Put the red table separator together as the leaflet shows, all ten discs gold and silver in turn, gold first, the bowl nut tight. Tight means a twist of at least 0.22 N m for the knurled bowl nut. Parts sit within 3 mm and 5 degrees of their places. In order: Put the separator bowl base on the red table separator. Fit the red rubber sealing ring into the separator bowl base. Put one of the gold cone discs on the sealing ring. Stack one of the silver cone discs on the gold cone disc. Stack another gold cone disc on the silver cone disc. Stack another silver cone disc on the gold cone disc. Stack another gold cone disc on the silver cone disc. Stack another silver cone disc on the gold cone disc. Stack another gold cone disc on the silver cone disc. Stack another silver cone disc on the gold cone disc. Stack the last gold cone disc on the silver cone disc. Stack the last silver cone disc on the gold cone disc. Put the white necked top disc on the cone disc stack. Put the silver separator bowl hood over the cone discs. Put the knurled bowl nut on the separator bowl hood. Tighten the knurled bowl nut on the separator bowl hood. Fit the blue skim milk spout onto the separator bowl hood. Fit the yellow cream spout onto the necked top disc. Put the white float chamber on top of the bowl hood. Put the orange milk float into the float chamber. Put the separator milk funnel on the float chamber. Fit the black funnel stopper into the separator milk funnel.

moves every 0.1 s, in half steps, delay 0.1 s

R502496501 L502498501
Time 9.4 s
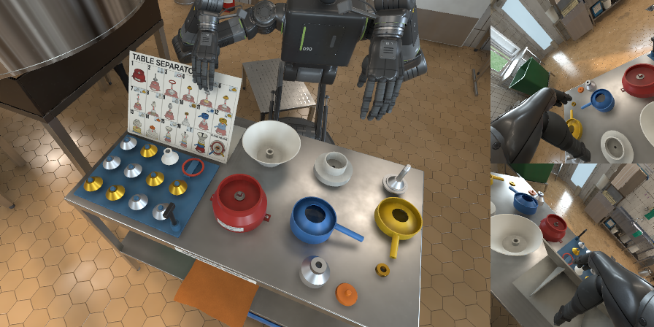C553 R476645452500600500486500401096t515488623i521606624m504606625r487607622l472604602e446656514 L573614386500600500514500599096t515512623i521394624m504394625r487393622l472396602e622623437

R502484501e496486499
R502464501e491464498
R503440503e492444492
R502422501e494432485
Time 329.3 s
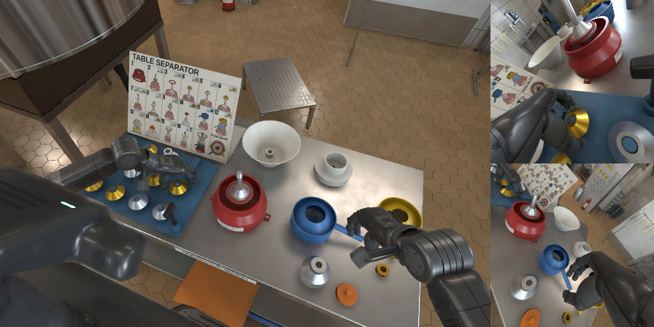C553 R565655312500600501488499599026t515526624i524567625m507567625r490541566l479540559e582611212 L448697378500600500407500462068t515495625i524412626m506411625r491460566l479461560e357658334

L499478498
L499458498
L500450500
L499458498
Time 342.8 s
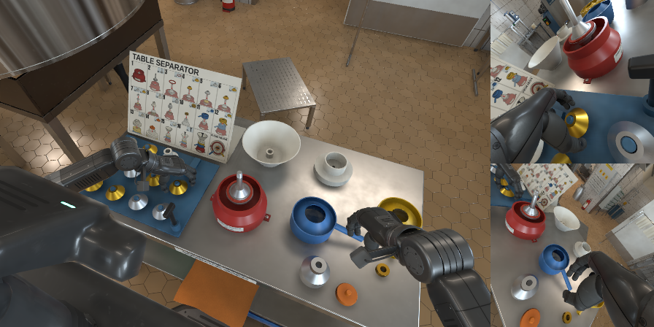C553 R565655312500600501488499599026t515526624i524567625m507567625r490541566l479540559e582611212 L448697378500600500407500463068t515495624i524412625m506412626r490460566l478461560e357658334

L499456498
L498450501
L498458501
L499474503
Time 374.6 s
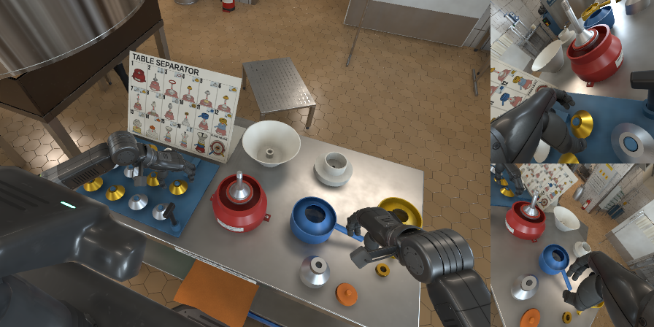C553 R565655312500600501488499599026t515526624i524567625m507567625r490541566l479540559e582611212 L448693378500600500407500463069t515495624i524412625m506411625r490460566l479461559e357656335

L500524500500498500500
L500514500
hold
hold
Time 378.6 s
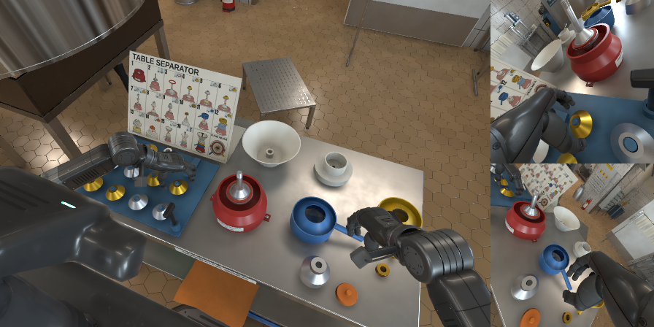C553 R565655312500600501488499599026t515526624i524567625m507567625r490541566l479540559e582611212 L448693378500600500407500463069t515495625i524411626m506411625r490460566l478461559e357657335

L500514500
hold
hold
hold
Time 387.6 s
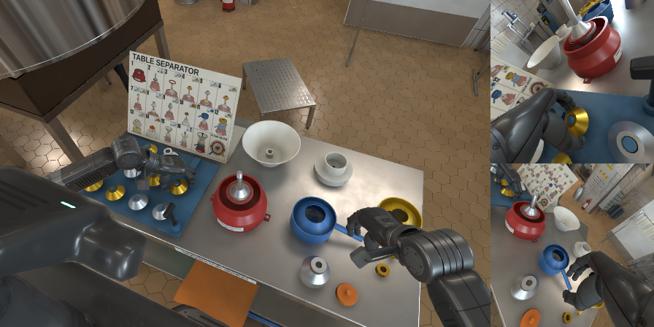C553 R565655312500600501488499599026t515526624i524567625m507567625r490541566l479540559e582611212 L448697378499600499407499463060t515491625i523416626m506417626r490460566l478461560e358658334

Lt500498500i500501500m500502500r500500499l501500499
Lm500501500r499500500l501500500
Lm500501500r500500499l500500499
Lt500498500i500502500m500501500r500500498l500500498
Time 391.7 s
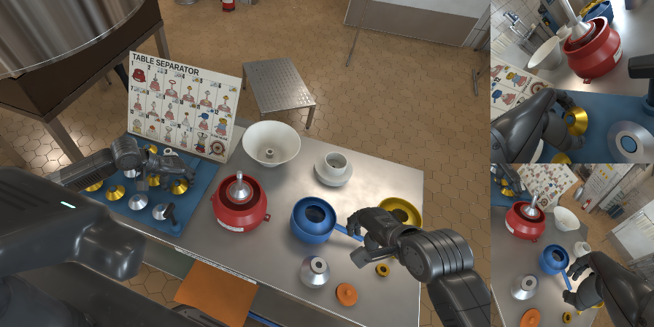C553 R565655312500600501488499599026t515526624i524567625m507567625r490541566l479540559e582611212 L448697378500600500407500463056t515489625i523418626m506418626r490460566l478461560e357658334

Lt500499500r500500501l501500500
Lt500498500i500502500r500500499l500499500
Lt500499500i500501500m500499500r500500501l500500501
hold
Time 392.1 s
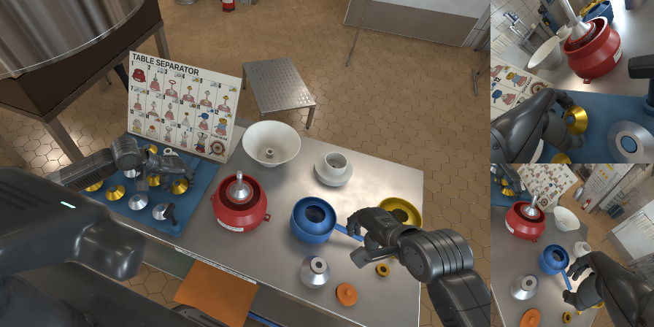C553 R565655312500600501488499599026t515526624i524567625m507567625r490541566l479540559e582611212 L448697378500600500407500463054t515488625i523418626m506420626r490460566l479461559e357658334

hold
Lt500506500i500495500m500494500
Lt500508500i500492500m500492500
hold
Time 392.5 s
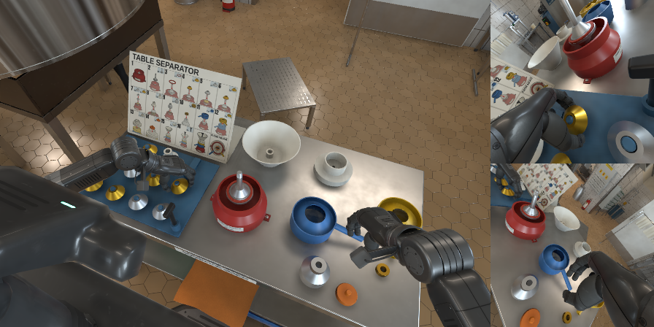C553 R565655312500600501488499599026t515526624i524567625m507567625r490541566l479540559e582611212 L448697378500600500407500463054t515488625i523419626m506419626r490460566l479461559e357658334

hold
hold
hold
L500478500
L498456501
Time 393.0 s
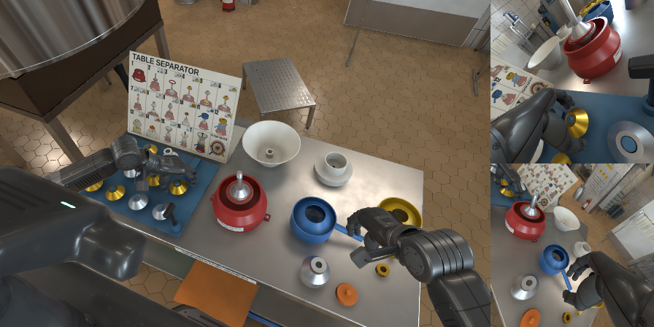C553 R565655312500600501488499599026t515526624i524567625m507567625r490541566l479540559e582611212 L448697378500600500407500463069t515495625i523411626m506411626r490460566l479461559e357658334

L498450501
L499458498
L498474501
hold
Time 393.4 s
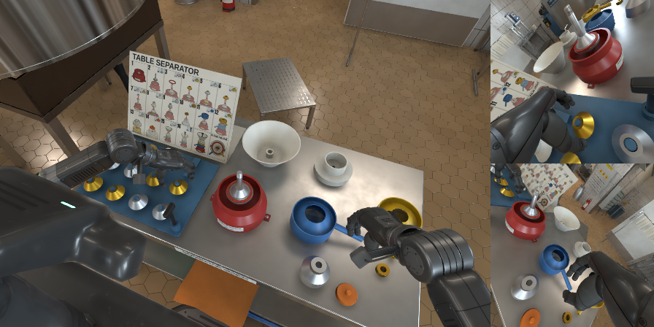C553 R565655312500600501488499599026t515526624i524567625m507567625r490541566l479540559e582611212 L448688377500600500407500463069t515495625i523411626m506411626r490460566l479461559e357655336

hold
hold
L500512500
L500524500
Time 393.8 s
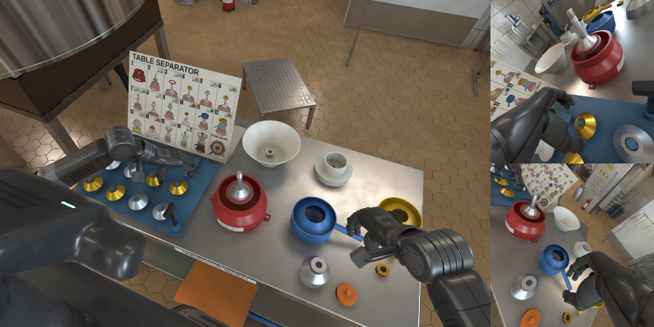C553 R565655312500600501488499599026t515526624i524567625m507567625r490541566l479540559e582611212 L448687378500600500407500463069t515495625i523411626m506411626r490460566l479461559e357655336

L500534500
L500534500502498499500
L500532500
L499524498
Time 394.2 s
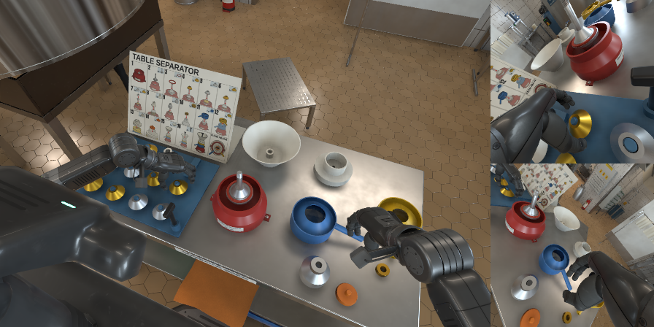C553 R565655312500600501488499599026t515526624i524567625m507567625r490541566l479540559e582611212 L448695378500600500407500462069t515495625i523411626m506411626r490460566l479461559e357657334

L500514500
L500504500
hold
hold
L497498499t500496500i500504500m500505500
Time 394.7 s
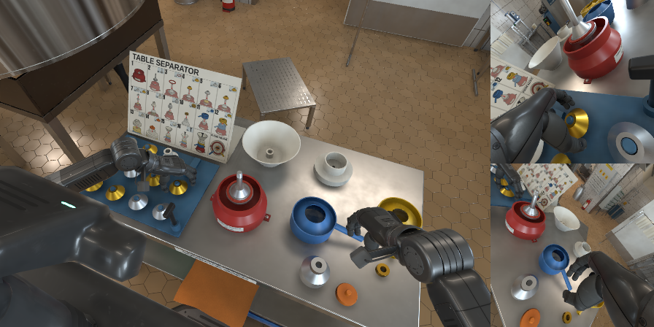C553 R565655312500600501488499599026t515526624i524567625m507567625r490541566l479540559e582611212 L448697378500600501407501462069t515495625i523411626m506411626r490460566l479461559e357658333

hold
Lt500496500i500504500m500505500
L498498501t500496500i500504500m500504500
Li500504500
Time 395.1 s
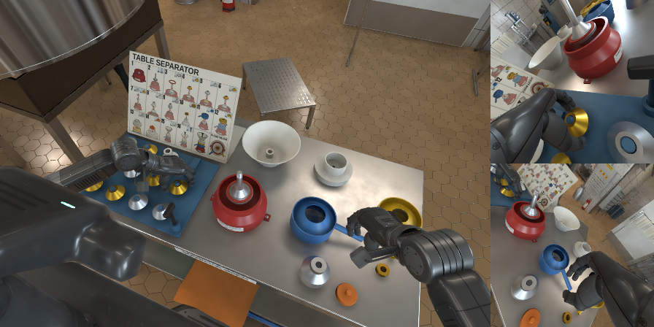C553 R565655312500600501488499599026t515526624i524567625m507567625r490541566l479540559e582611212 L448697377500600501407501462061t515492625i523415626m506416626r490460566l479461559e357658333

Lt500497500
Li500501500m500502500r500500499l500500499
Lt500498500r500500498l500500498
hold
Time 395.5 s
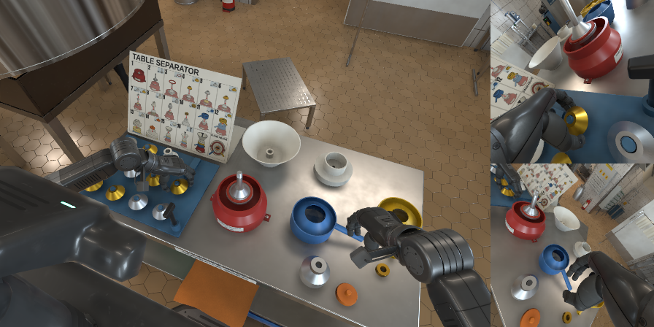C553 R565655312500600501488499599026t515526624i524567625m507567625r490541566l479540559e582611212 L448697378500600501407501462055t515489625i523418626m506419626r490460565l479461559e357658333

Lt500501500i500499500m500498500
Lt500505500i500495500m500494500r500500501l500500501
Lt500507500i500493500m500492500r500500502l500500502
hold
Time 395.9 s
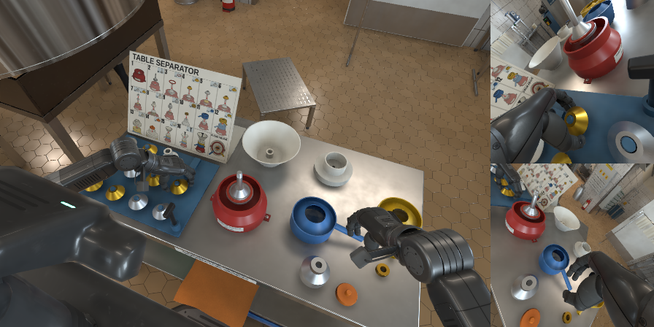C553 R565655312500600501488499599026t515526624i524567625m507567625r490541566l479540559e582611212 L448697378500600501407501462061t515491625i523415626m506416626r490460565l478461558e357658333

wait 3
Lt500498500i500501500m500503500
Lt500496500i500504500m500505500
L500500500m500505500
Lt500496500i500504500m500504500
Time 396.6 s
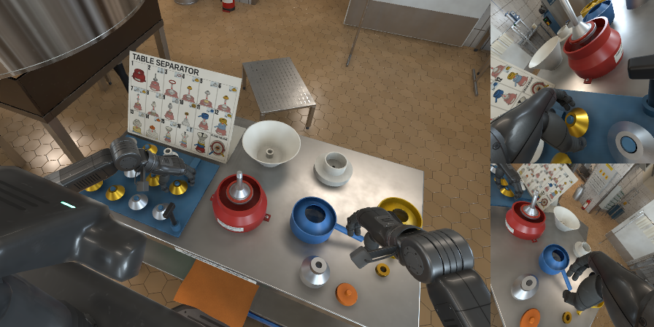C553 R565655312500600501488499599026t515526624i524567625m507567625r490541566l479540559e582611212 L448697378500600501407501462063t515492625i523414626m506415626r490460566l478461560e357658333

Lt500497500i500504500
Lt500497500
Li500501500m500502500r500500499
Lt500498500r500499498l501500498
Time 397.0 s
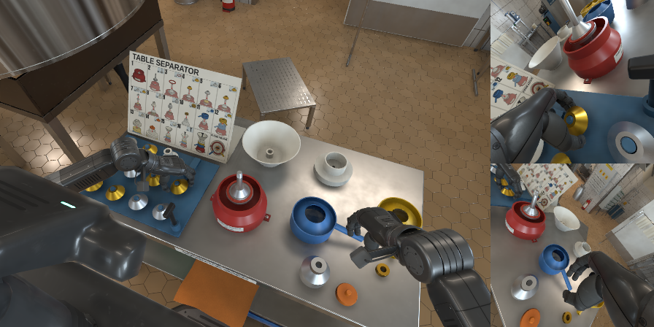C553 R565655312500600501488499599026t515526624i524567625m507567625r490541566l479540559e582611212 L448697378500600501407501462056t515490625i523418626m506418626r490460566l478461560e357658333

Lt500499500i500501500r499500500l501500500
Lm500499500r500500501
Ll500500501
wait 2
Lt500506500i500494500m500494500
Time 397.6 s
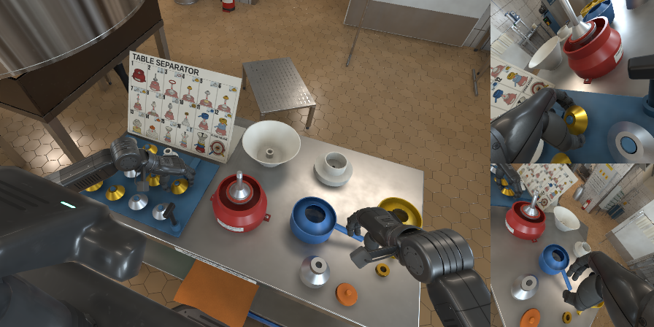C553 R565655312500600501488499599026t515526624i524567625m507567625r490541566l479540559e582611212 L448697378500600501407501462054t515488625i523419626m506419626r490460566l479461559e357658333

Lt500507500i500492500m500493500
hold
hold
hold
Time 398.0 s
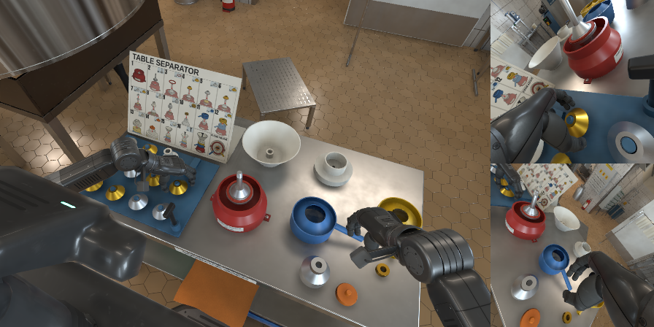C553 R565655312500600501488499599026t515526624i524567625m507567625r490541566l479540559e582611212 L448697378500600501407501462068t515495625i523411626m506412626r490460566l479461560e357658333

hold
L498478501
L500458500
L500450500
L500456500
